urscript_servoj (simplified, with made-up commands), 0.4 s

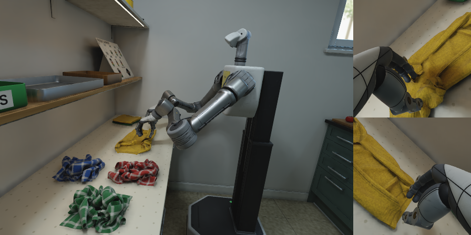R joints 21 38 -34 121 21 -79 39, 596 -210 877, 3 1 -100, 98 21 3, 28, tips 15 28 134, 25 73 135, 7 73 135, -11 73 132. L joints 43 38 -66 120 16 -83 74, 581 70 877, 5 -1 -100, -98 17 -5, 43, tips 14 -21 134, 25 -81 135, 7 -80 135, -12 -81 131. Torso joints 752. Base. Camera 329 1206 1313, 6 -96 -26, -99 -8 7
right: servoj([0.3706, 0.6611, -0.5859, 2.1060, 0.3740, -1.3872, 0.6858])
right: rq_move(185)
right: set_thumb([0.015, 0.028, 0.134])
right: set_index([0.025, 0.073, 0.135])
right: set_middle([0.007, 0.073, 0.135])
right: set_ring([-0.011, 0.073, 0.132])
left: servoj([0.7465, 0.6694, -1.1585, 2.0959, 0.2734, -1.4422, 1.2855])
left: rq_move(149)
left: set_thumb([0.014, -0.021, 0.134])
left: set_index([0.025, -0.081, 0.135])
left: set_middle([0.007, -0.080, 0.135])
left: set_ring([-0.012, -0.081, 0.131])
set_torso([0.752])
set_base([0.000, 0.000, 0.0000])

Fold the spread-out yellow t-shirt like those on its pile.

right: servoj([0.3704, 0.6607, -0.5861, 2.1052, 0.3738, -1.3864, 0.6856])
right: set_thumb([0.015, 0.029, 0.134])
right: set_index([0.025, 0.074, 0.135])
left: servoj([0.6985, 0.7392, -1.1447, 2.1567, 0.2706, -1.4259, 1.2756])
left: set_thumb([0.013, -0.021, 0.134])
left: set_ring([-0.011, -0.081, 0.132])
